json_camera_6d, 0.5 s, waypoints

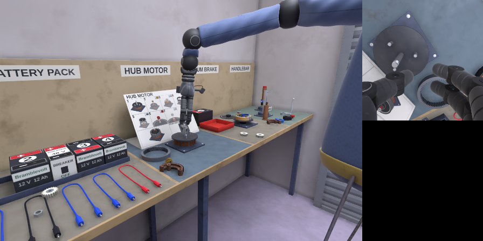R 16 -8 939, -8 97 22, 7 22 -97, 27, tips 0 -26 177, 15 24 178, -15 24 178. Base. Camera 386, -2 -97 -25
{"arm": {"position": [0.016, -0.008, 0.939], "rotation": [0.994, 0.065, 0.089, 0.072, 0.223, -0.972], "gripper": 0.027, "thumb": [0.000, -0.026, 0.177], "index": [0.015, 0.024, 0.178], "middle": [-0.015, 0.024, 0.178]}, "base": [0.000, 0.000, 0.000]}

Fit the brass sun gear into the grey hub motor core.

{"arm": {"position": [-0.025, 0.071, 0.811], "rotation": [0.841, 0.435, -0.323, -0.365, 0.015, -0.931], "gripper": 0.040, "thumb": [0.000, -0.032, 0.177], "index": [0.015, 0.030, 0.178], "middle": [-0.015, 0.031, 0.178]}, "base": [0.000, 0.000, 0.000]}
